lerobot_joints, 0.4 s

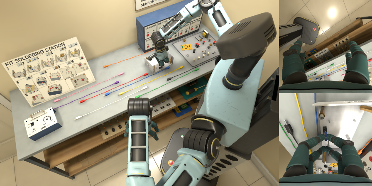R joints -57 137 31 106 104 -64 79, 432 -299 51, -11 -18 -98, 85 -53 1, 0, tips 19 -7 130, 19 9 131, -19 5 130, -19 -5 130. L joints 144 78 -125 143 -69 93 83, 298 244 216, 0 0 -100, 94 35 1, 112, tips 19 66 131, 19 -66 131, -19 -66 131, -19 66 131. Torso joints 664. Base. Camera 137 479 963, 29 -46 -84, -88 -47 -5
{"right_j1.pos": -56.7, "right_j2.pos": 137.2, "right_j3.pos": 31.0, "right_j4.pos": 106.1, "right_j5.pos": 104.2, "right_j6.pos": -63.7, "right_j7.pos": 78.7, "right_grip.pos": 0, "right_thumb_x.pos": 18.5, "right_thumb_y.pos": -6.7, "right_thumb_z.pos": 130.0, "right_index_x.pos": 18.6, "right_index_y.pos": 8.6, "right_index_z.pos": 130.6, "right_middle_x.pos": -18.6, "right_middle_y.pos": 4.8, "right_middle_z.pos": 129.8, "right_ring_x.pos": -18.6, "right_ring_y.pos": -4.7, "right_ring_z.pos": 129.8, "left_j1.pos": 144.5, "left_j2.pos": 77.8, "left_j3.pos": -124.6, "left_j4.pos": 142.8, "left_j5.pos": -69.1, "left_j6.pos": 93.5, "left_j7.pos": 82.6, "left_grip.pos": 100, "left_thumb_x.pos": 18.6, "left_thumb_y.pos": 66.1, "left_thumb_z.pos": 131.1, "left_index_x.pos": 18.6, "left_index_y.pos": -66.1, "left_index_z.pos": 131.0, "left_middle_x.pos": -18.6, "left_middle_y.pos": -66.1, "left_middle_z.pos": 131.0, "left_ring_x.pos": -18.6, "left_ring_y.pos": 66.1, "left_ring_z.pos": 131.0, "t1.pos": 664.0, "forward.pos": 0.0, "left.pos": 0.0, "turn_left.pos": 0.0}

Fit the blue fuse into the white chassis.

{"right_j1.pos": -58.0, "right_j2.pos": 137.4, "right_j3.pos": 30.4, "right_j4.pos": 106.2, "right_j5.pos": 102.9, "right_j6.pos": -62.3, "right_j7.pos": 79.0, "right_grip.pos": 1, "right_thumb_x.pos": 18.5, "right_thumb_y.pos": 15.4, "right_thumb_z.pos": 116.6, "right_index_x.pos": 18.6, "right_index_y.pos": -27.3, "right_index_z.pos": 103.7, "right_middle_x.pos": -18.6, "right_middle_y.pos": -27.2, "right_middle_z.pos": 105.5, "right_ring_x.pos": -18.6, "right_ring_y.pos": 27.3, "right_ring_z.pos": 105.5, "left_j1.pos": 144.5, "left_j2.pos": 77.8, "left_j3.pos": -124.6, "left_j4.pos": 142.8, "left_j5.pos": -69.1, "left_j6.pos": 93.5, "left_j7.pos": 82.6, "left_grip.pos": 100, "left_thumb_x.pos": 18.6, "left_thumb_y.pos": 66.1, "left_thumb_z.pos": 131.0, "left_index_x.pos": 18.6, "left_index_y.pos": -66.1, "left_index_z.pos": 131.0, "left_middle_x.pos": -18.6, "left_middle_y.pos": -66.1, "left_middle_z.pos": 131.0, "left_ring_x.pos": -18.6, "left_ring_y.pos": 66.1, "left_ring_z.pos": 131.0, "t1.pos": 664.0, "forward.pos": 0.0, "left.pos": 0.0, "turn_left.pos": 0.0}
